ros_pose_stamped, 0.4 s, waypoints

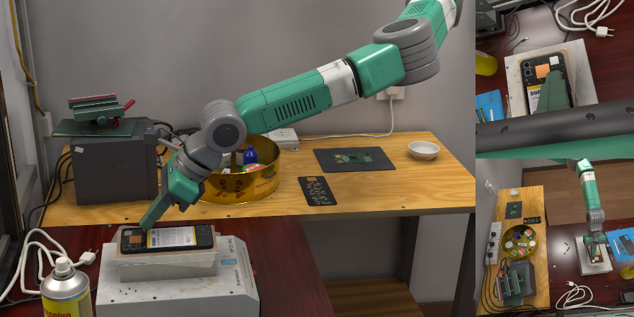R 629 372 923, 61 1 -79, 2 -100 0, 0. Base. Camera 568 1365 1515, -9 -90 -43, -100 10 0
pose: {position: {x: 0.6292, y: 0.3725, z: 0.9235}, orientation: {x: -0.947, y: -0.010, z: -0.321, w: 0.004}}
gripper: {position: 0.0000}
base: {forward: 0.0000, left: 0.0000, turn_left: 0.000}

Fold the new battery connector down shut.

pose: {position: {x: 0.6393, y: 0.3695, z: 0.9144}, orientation: {x: -0.946, y: -0.011, z: -0.325, w: 0.006}}
gripper: {position: 0.0008}
base: {forward: -0.0001, left: 0.0000, turn_left: 0.000}
